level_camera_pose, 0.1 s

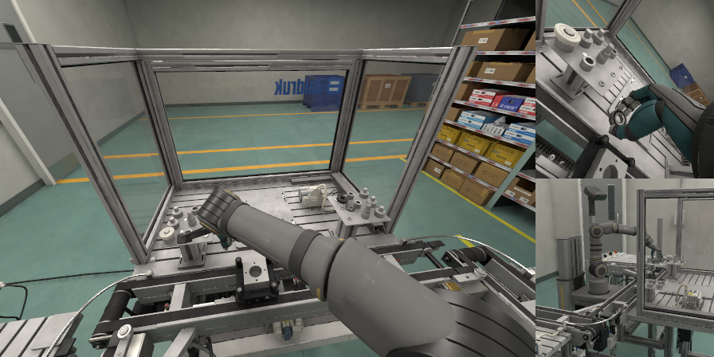R -110 420 369, 0 100 0, -15 0 99, 26, tips 13 19 105, 21 57 105, 6 58 105. Base. Camera 571, 0 53 85, 100 0 0
R473605342500600500485500599026t500500500i500500500m500500500 B500500500

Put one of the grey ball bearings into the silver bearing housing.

R486611334500600500485500599011t501509498i499496499m500496499
